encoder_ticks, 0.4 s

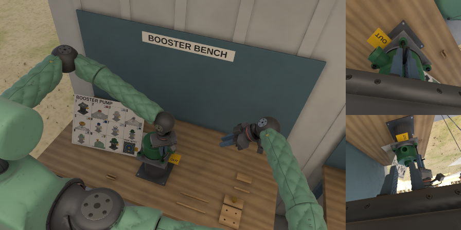R joints 84 86 -87 108 -48 72 -76, 631 -493 1121, 1 71 -71, -100 1 0, 24. L joints 96 3 -107 105 91 -74 -44, 570 -240 997, 1 2 -100, -58 82 1, 6. Torso joints 759. Base. Camera -151 -510 1997, 68 22 -70, 34 -94 4
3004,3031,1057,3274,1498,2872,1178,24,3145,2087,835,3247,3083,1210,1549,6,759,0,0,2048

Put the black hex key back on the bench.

3004,3031,1057,3274,1498,2872,1178,24,3161,2093,855,3253,3103,1193,1555,0,759,0,0,2048
